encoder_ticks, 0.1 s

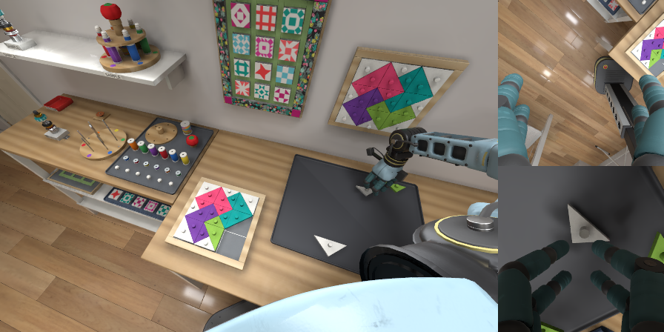R joints 44 87 -80 76 -84 61 -107, 316 -597 62, -11 0 -99, 8 -100 -1, 21, tips 19 -19 131, 19 19 131, -19 18 131, -19 -18 131. L joints 149 45 -131 64 -58 112 -80, 472 389 553, 0 0 -100, 0 -100 0, 112, tips 19 66 131, 19 -66 131, -19 -66 131, -19 66 131. Torso joints 811. Base. Head -21 52. Camera 123 -28 684, 57 -22 -79, -36 -93 0
2547,3043,1142,2916,1088,2739,827,21,19,-19,131,19,19,131,-19,18,131,-19,-18,131,3742,2566,558,2778,1384,3320,1141,112,19,66,131,19,-66,131,-19,-66,131,-19,66,131,811,0,0,2048,1808,2640

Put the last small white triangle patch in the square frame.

2537,3028,1137,2887,1097,2720,804,22,19,-20,131,19,19,130,-19,18,131,-19,-18,131,3743,2566,557,2779,1384,3320,1141,112,19,66,131,19,-66,131,-19,-66,131,-19,66,131,811,0,0,2048,1808,2640
